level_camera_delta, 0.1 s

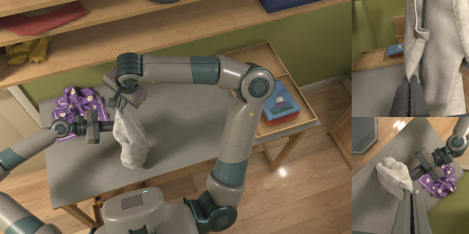R -190 880 540, -26 95 16, -79 -31 53, 3. L -205 1116 588, 93 31 20, 22 -1 -98, 3. Base. Camera 2191, -1 87 49, 100 1 0

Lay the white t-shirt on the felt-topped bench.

R501500500501499500503 L499500499500500501497 B500500500
